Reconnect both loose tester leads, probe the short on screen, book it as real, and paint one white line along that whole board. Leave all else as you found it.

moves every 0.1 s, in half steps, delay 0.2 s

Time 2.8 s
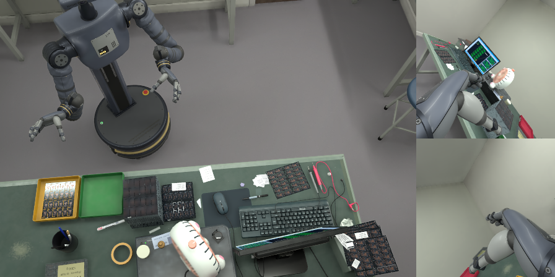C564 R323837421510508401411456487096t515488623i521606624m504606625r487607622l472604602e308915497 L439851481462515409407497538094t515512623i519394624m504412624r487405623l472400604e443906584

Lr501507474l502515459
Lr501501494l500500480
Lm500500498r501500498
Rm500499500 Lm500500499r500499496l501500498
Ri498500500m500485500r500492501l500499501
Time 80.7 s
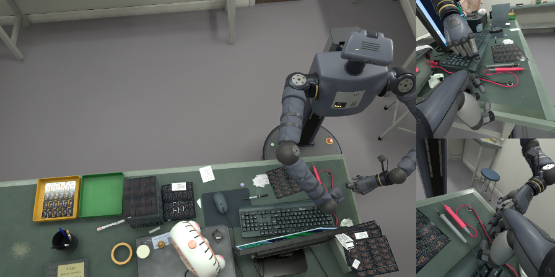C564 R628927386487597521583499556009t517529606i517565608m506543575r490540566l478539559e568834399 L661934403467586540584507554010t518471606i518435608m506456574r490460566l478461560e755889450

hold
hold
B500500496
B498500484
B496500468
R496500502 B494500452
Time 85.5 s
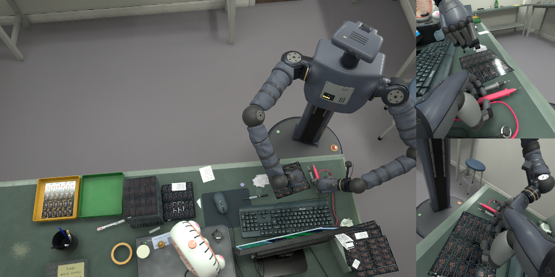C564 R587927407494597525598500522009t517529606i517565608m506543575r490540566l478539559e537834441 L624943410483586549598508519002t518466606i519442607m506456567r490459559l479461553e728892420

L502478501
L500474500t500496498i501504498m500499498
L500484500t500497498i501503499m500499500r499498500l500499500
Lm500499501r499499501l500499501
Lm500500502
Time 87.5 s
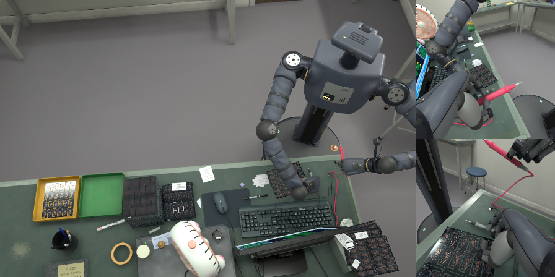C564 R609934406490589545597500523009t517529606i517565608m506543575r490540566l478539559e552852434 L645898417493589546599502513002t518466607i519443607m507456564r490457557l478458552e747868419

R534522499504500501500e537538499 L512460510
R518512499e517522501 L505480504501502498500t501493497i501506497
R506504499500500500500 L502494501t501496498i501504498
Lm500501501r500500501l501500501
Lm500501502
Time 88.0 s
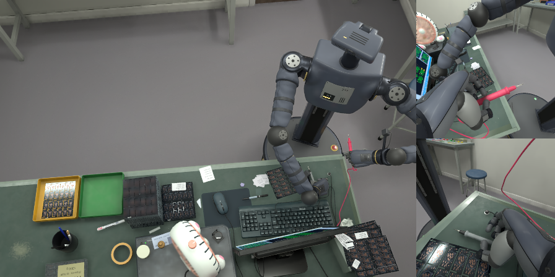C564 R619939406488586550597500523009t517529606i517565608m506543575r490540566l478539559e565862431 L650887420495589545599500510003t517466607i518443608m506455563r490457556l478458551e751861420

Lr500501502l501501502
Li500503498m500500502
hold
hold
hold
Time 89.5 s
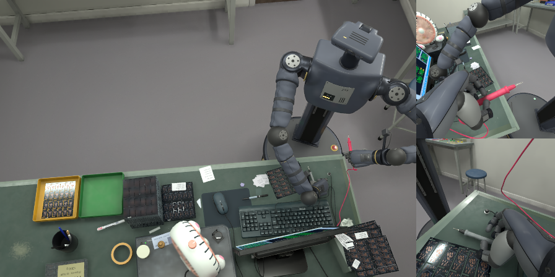C564 R619941406489586550597500523009t517529606i517565608m506543575r490540566l478539559e565863432 L650887420496589545599500510002t517466607i518443608m507455565r490458558l479459553e751861420

R500514500
hold
Rm500501500
Rr500500501
Rt500504500i501496500
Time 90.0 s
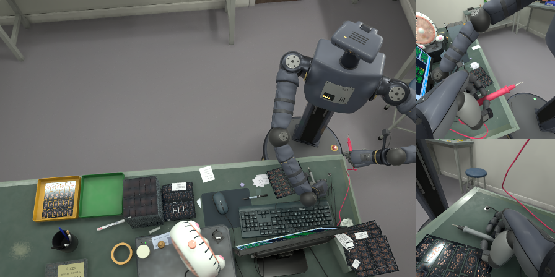C564 R619944406489586550597500523009t517529606i517565608m506543574r490540565l478540559e567867433 L650887420496589545599500510002t517466607i518443608m507455565r490458558l479459553e751861420

Rt500505500i501495500
Ri501495500
Ri500495500
Ri500495500
Rt500501500i500495500
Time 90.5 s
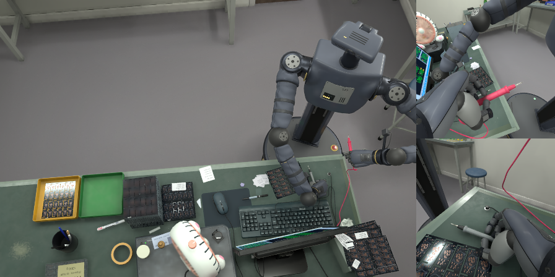C564 R619944406489586550597500523003t518534607i518560608m506544574r490540565l478540559e567867433 L650887420496589545599500510002t517466607i518443608m507455565r490458558l479459553e751861420

Rt500497500i500497500
Rt500501498i500498498m500500499
Rt501504497i501496497m500500497r500501498l501500498
Rt501507496i501495496r500500497
Rt501506497m500500497r500500497l501500497
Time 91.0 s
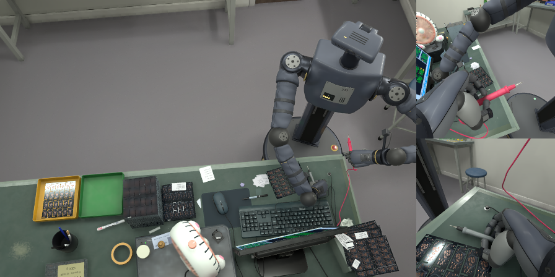C564 R619944406489586550597500523001t517533606i519556608m506544574r490540565l478540559e567867433 L650887420496589545599500510002t517466607i518443608m507455565r490458558l479459553e751861420

Rt500505498i501495498m500500497r500500497
Rt500504499i501496499m500500497r500500497l501500498
Rm500500497l500500498
Rt500502500i500498499m500500497r500500497l500500498
Rm500500497r500501498l500500498
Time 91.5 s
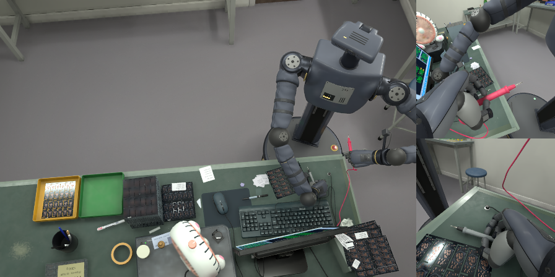C564 R619945406489586550597500523000t518535605i519555608m507544569r490540561l479540556e567867433 L650887420496589545599500510002t517466607i518443608m507455565r490458558l479459553e751861420

Rl500501498
R499488502r500502499
R500476500e484492500
R500470500t501503499i501497499r500501500e482494501
R500474500
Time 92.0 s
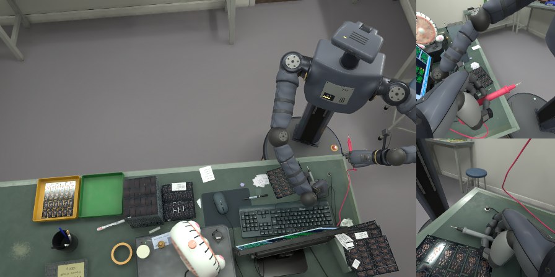C564 R619943406488586550597500523000t518535606i519555608m507544566r490542558l479541553e567867433 L650887420496589545599500510002t517466607i518443608m507455565r490458558l479459553e751861420

R500482500
hold
hold
hold
R489496504496500499500t500505498i500495498 Lt501495497i501504498
R479492507487500497500m500501499r499500499 L497500500499500502500m500500499r500499499l500499499
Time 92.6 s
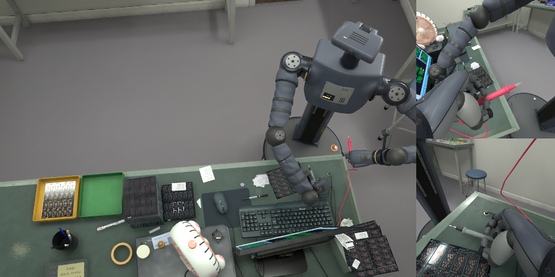C564 R619938406488586550597500523000t518535606i519555608m507544566r490542558l479541553e564865433 L650887420496589545599500510002t517466607i518443608m507455565r490458558l479459553e751861420

R466484511478500495500m500501498l500501499 L487500497495502503500i501505498
R456480516471500492500i501495497r500501498 L475502496489504507500m500500498r500499498
R449476518466500491500l500501499 L456504491481506511500
R448476520463498491500m500500499r500501499 L443504488475508516500
R449476518463498491500 L434504486472510519500e459526472
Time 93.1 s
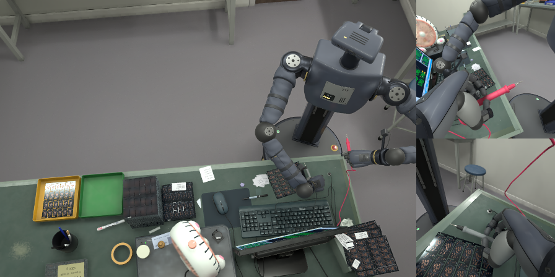C564 R613936408491593536597500523000t518535606i519555608m507545564r490542557l478541552e549859437 L647887419494590542600503509002t518466606i519443608m507455564r490457557l478458552e749863418

R451478520463500491500 L433506485471510520500t500494497l500500499
R451478520463500491500 L431508483469510519500
R452480521465498492500 L432510486469508519500t500493497i501506497
R454480519466498491500 L433512485470508522500t500492496i501507496
R452480518465500490500 L433518485470510522500t501491496i502508495
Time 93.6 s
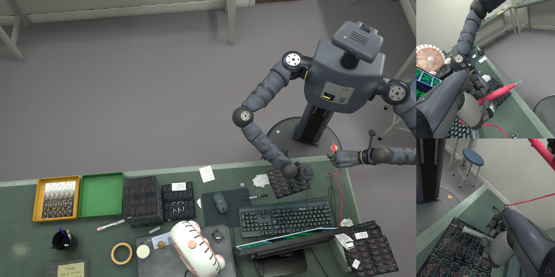C564 R599930412499600502597501523000t518535606i519555608m507545563r490543556l478542552e525851452 L629889415481596520598520497002t518466606i519443608m507455563r490457556l478458551e738871411

R452482518463500491500 L434524486471510520500t501490495i502509494m500499499
R452482518465498492500 L436528487469510519500t501489495i502510494
R455484518465498492500 L439530487468510521500t501489494
R453484516463500491500 L442534486470510522500
R452484518463500491500 L442534486471510520500
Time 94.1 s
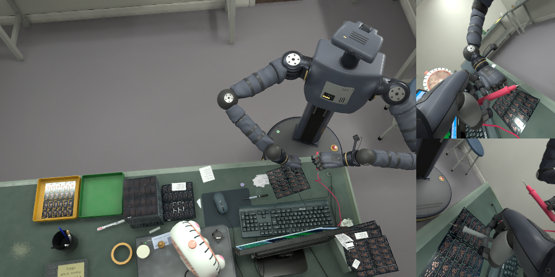C564 R587924415507595469597501524000t518535606i519555608m507545563r490543556l478542552e510848474 L610895410464593495592535480002t518466607i519443608m507455563r490457556l478458551e726880409

R452482518463500491500 L440532488471510520500
R452484518463498491500 L440532488471510520500t501490495i501509495
R451484517463498491500 L442534486469510519500t501491496i501508496
R451484517463498491500 L440534485468510521500t501492496i501507496
R451484517465500492500 L440534485470510522500t500493497i501506497
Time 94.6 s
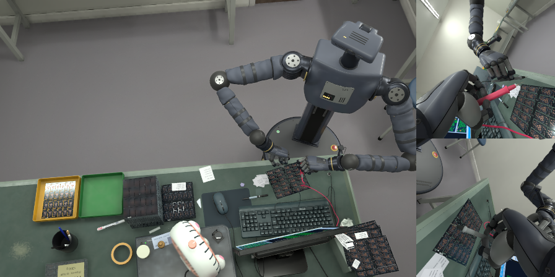C564 R574919419514578439597501524000t518535606i519555608m507545563r490543556l478542552e503850500 L593903405446580476581543461002t518466607i519443608m507454563r490457556l478458551e716890411

R449484515464500494500 L440536485471510520500t500494497i501505497
R452486515464498494500 L442534486472510519500t500493496i501506497
R467492509471498495500 L453526491477508515500t501494497i501505498
R483496505478500495500 L468518495483506512500t501493496i501506497e473478476
R492500504483500496500 L477516497484504510500t501494497i501505497e478496492
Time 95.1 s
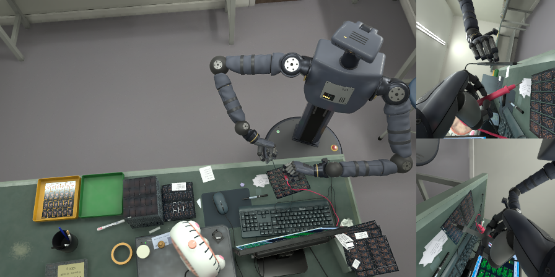C564 R561914423519553417597503524000t518535606i519555608m507545563r490543556l478542552e503850520 L576912401429560462568544441003t517466607i518443608m507454562r490457556l478458551e705891409

R502506504484500497500 L479516507484504510500e480532522
R507512503483500496500 L482514516485506509500e484562551
R512518504481498495500 L487514520485506509500e487568561
R513518503480498497500 L488514521484504510500e488558560
R516518503480500497500 L488514524484504510500
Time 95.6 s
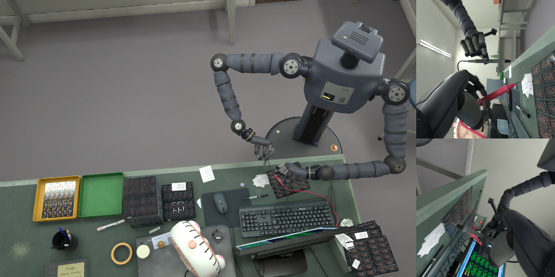C564 R559914423521539410597503524000t518535606i519555608m507545563r490543556l478542552e504852524 L569916401423548458562541433003t518466607i518443608m507454562r490457556l478458551e699895411

R514520501483500496500 L488512524484504510500
R513518503484500497500 L488512521485504509500
R512514502486500499500 L489510517488504508500
R507508501491500498500 L494506511
hold
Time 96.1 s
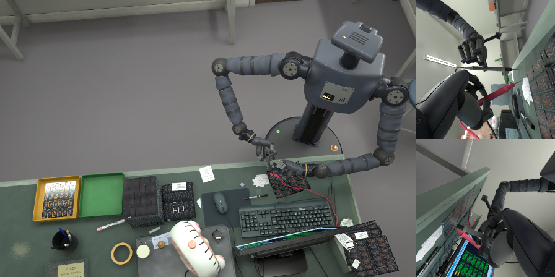C564 R563919424522521405597503524000t518535606i519555608m507545563r490543556l478542552e505859523 L565919408417533456555536424003t518466607i518443608m507454562r490457556l478458551e695908426

hold
R506500499497502503500 L498500499500502497500
R509502502495506506500t500505498i501495497l500500499 L494500498501504493500t500494497
R512504502494510508500 L494500498500504490500
R512504502494514511500 L494500498502504488500
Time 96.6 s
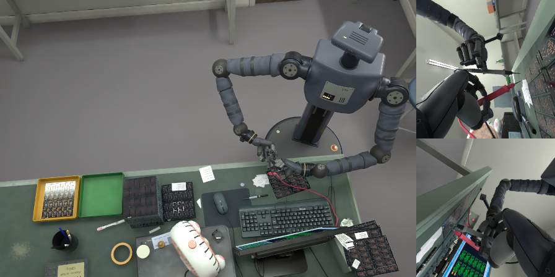C564 R564919424522516404597505523000t518535606i519555608m507545563r490543556l478542552e506861523 L564920409416531456553535423003t518466607i518443608m507454562r490457556l478458551e694910428

R513504500493514512500 L493500497502504488500
R512504502493512512500 L493500497500504487500
R512504502492512509500 L493500497500504487500
R512504502492512509500 L493500497502504488500e489466463
R512504502494512511500 L494502498500504490500e489472468
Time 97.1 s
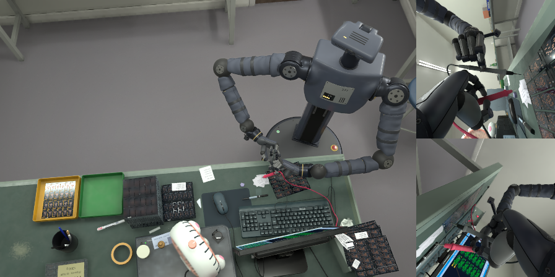C564 R567920424510511401598515511000t518535607i519555608m507545563r490543556l478542551e507864526 L562920408418540459553530421003t518466607i518443608m507454562r490457556l478458551e692903418

R510502500495510509500e510518510 L496500499499504492500
Re503508505
hold
R502500501 L500500500
hold
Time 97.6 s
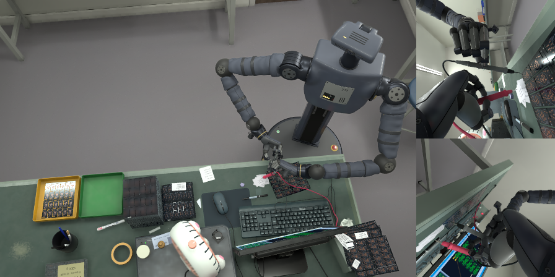C564 R569921424500507400597523502000t518535607i519555608m507545563r490543556l478542551e509868529 L561921408420546462553525419003t518466607i518443608m507454562r490457556l478458551e690896411

hold
R500500500
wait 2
R500500500 L504500501501504498500
L507498503501510496500
R500500497 L510498503501514496500
L513496503501514496500
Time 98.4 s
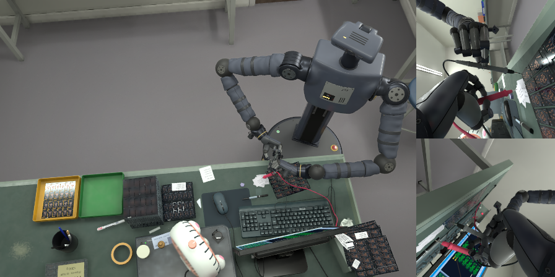C564 R569921424500507400597522502000t518535607i519555608m507545563r490543556l478542551e509869529 L561921408420547463552525419003t518466607i518443608m507454562r490457556l478458551e690896411

L513498503501514496500
R498500499 L513498503501516496500
L512498504501516496500
L512498504501514496500
R498498499 L512500504501514496500
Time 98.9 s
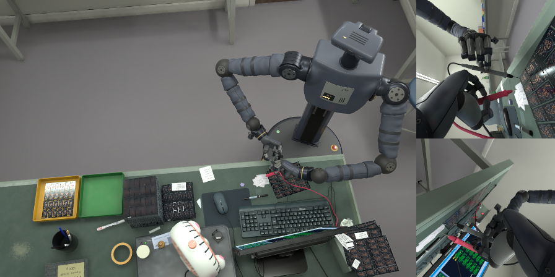C564 R568921424500507400597522502000t518535607i519555608m507545563r490543556l478542551e509869529 L564920409418550474542524412003t518466607i518443608m507454562r490457556l478458551e691896411

R500498497 L513502503501516496500
R500500497 L510500503501514496500
L509500502500510497500
L504500501501506498500
hold
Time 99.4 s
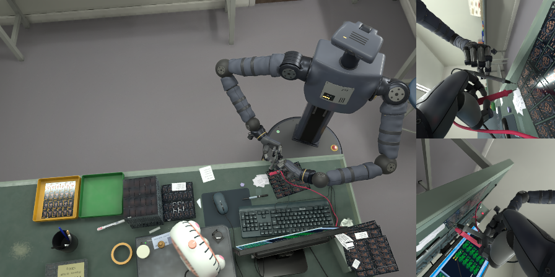C564 R568921423500507400597522502000t518535607i519555608m507545563r490543556l478542551e509869529 L568921411417554486530523408003t518466607i518443608m507454562r490457556l478458551e690895410

hold
hold
L502502501
R502502501 L502504501
L501504498
R502504501 L501504498
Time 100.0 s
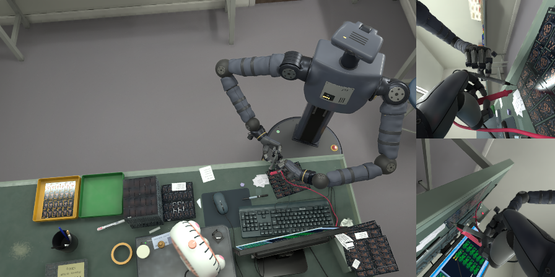C564 R568921423500507400597522502000t518535607i519555608m507545563r490543556l478542551e509869529 L568921411417554489528524407003t518466607i518443608m507454562r490457556l478458551e690895409

R500504500 L500504500
R500504500 L500504500
L500502500
hold
hold
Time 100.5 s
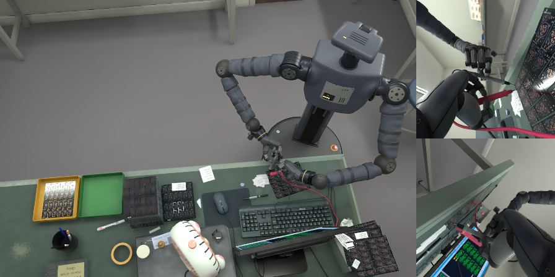C564 R568922423500507400597522502000t518535607i519555608m507545563r490543556l478542551e510870529 L568922411417554489528524407003t518466607i518443608m507454562r490457556l478458551e690895410

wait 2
L500498500
L500496500
L503498500
L503502500
L500504500
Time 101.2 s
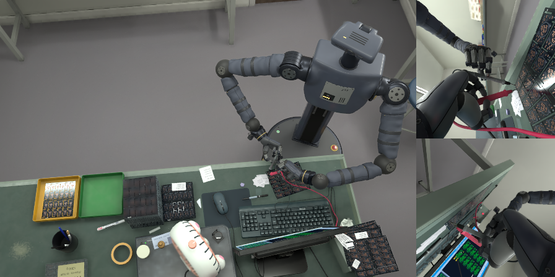C564 R568922423500507400597522502000t518535607i519555608m507545563r490543556l478542551e510870529 L568922411417554489528524407003t518466607i518443608m507454562r490457556l478458551e690895410

L499504502e500496497
hold
Lt500493496i501506497
Lt500494497
hold
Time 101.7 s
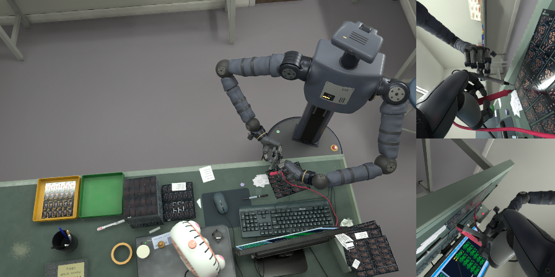C564 R568922423500507400597522502000t518535607i519555608m507545563r490543556l478542551e510869529 L569922411417554489528524407003t518466607i518443608m507454562r490457556l478458551e690895410

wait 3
L500498500
L501496498
hold
hold
L500498500
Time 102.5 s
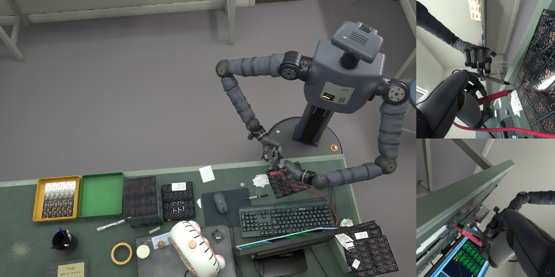C564 R568922423500507400597522502000t518535607i519555608m507545563r490543556l478542551e510870529 L569922411417555489528524407003t518466607i518443608m507454562r490457556l478458551e690895409

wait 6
R499500502 L500502500
hold
L500502500
R500502500 L500502500
hold
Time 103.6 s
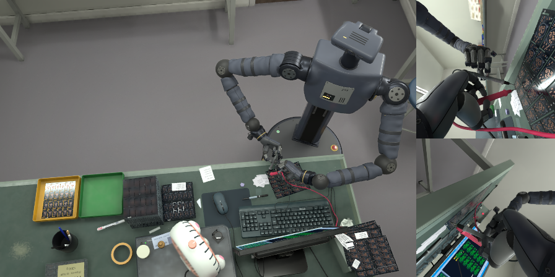C564 R568922423500507400597522502000t518535607i519555608m507545563r490543556l478542551e510869529 L569922411417554489528524407003t518466607i518443608m507454562r490457556l478458551e690895409

L501502498
hold
hold
hold
hold
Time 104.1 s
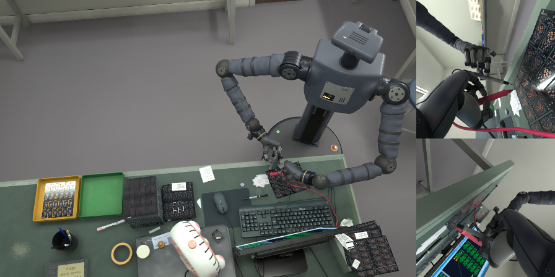C564 R568922424500507400597522502000t517535607i519555608m507545563r490543556l478542551e510869529 L569923411417554489528524407003t518466607i518443608m507454562r490457556l478458551e690895410

hold
hold
hold
hold
hold
hold
hold
Rt501505498
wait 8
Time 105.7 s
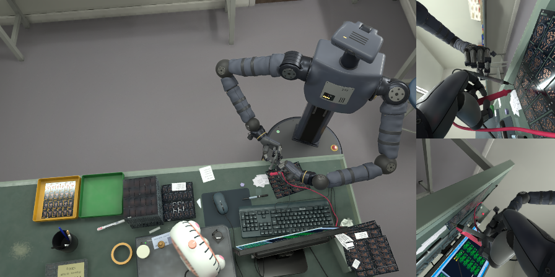C564 R568923424500507400597522502000t518535607i519555608m507545563r490543556l478542551e510869529 L569923411417554489528524407003t518466607i518443608m507454562r490457556l478458551e690895410

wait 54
Rt502505498
hold
hold
hold
hold
hold
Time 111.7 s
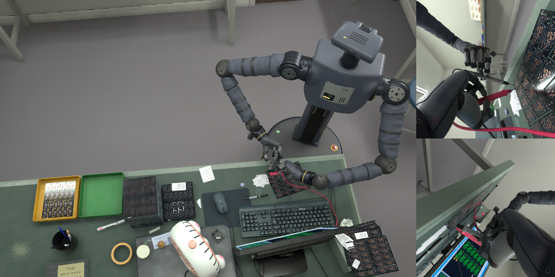C564 R568922424500507400597522502000t518535607i519555608m507545563r490543556l478542551e510869529 L569923411417554489528524407003t518466607i518443608m507454562r490457556l478458551e690895410

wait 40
L500498500
R500498500 Li501505498
R502498501t500504499 L503498500t500495497i501504498m500501501
R503498503l501500501 L503498500
Ri501496497m500500501r500500501 Lr500500501l501500501
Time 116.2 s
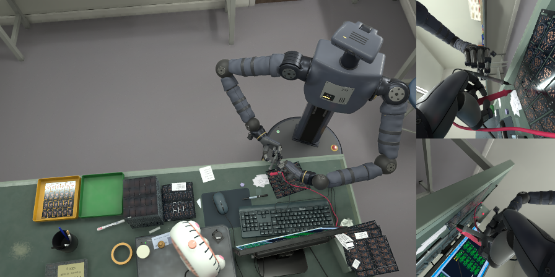C564 R568922424500507400597522502000t519535607i519555608m507545563r490543556l478542551e510869529 L569923411417555489528524407003t518466607i518443608m507454562r490457556l478458551e690895410

Rt500503498r500499501 Lm500500501
Rm500499502l501499501 Lt500495498r500501501
Rr500499501 Lm500500502l500501501
hold
Rm500500501l500500501 Lr500500501
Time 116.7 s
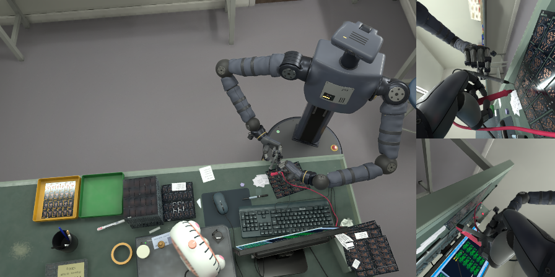C564 R568922424500507400597522502000t518535607i519555608m507544564r490542557l479541552e510869529 L569922411417554489528524407002t518466607i519443608m507455564r490458557l479458552e690895410

L499498502t500496498
hold
R498498499 L497500503
R498500499
hold
R500502500 L498502499
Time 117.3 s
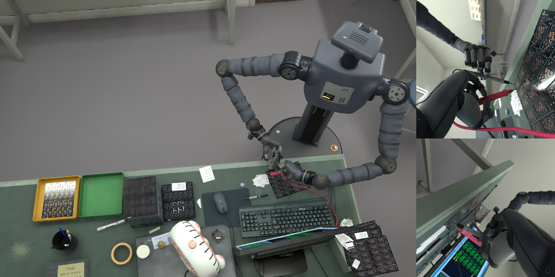C564 R568922424500507400597522502000t518535607i519555608m507544566r490542558l478541553e510869529 L569922411417554489528524407002t518466607i519443608m507455565r490458558l478459553e690895410

hold
L500500500
hold
hold
hold
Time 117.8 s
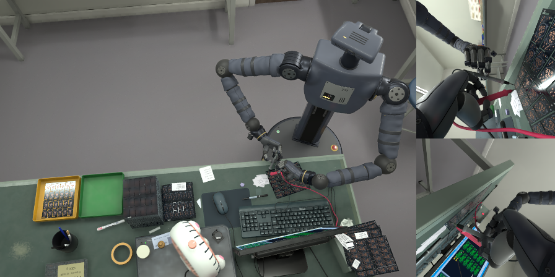C564 R568922424500507400597522502000t518535607i519555608m507544566r490542558l478541553e510869529 L568922411417554489528524407002t518467607i519443608m507455565r490458558l478459553e690895410

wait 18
Ri501497499
hold
hold
hold
R500498500 L500498500
hold
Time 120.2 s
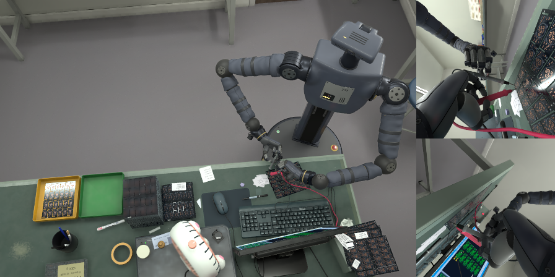C564 R568922424500507400597522502000t518535606i519555608m507544566r490542558l478541553e510869529 L568922411417554489528524407002t518467607i519443608m507455565r490458558l478459553e690895410

R500498497 L498498499
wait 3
L500500500
L498500499
hold
L500500500
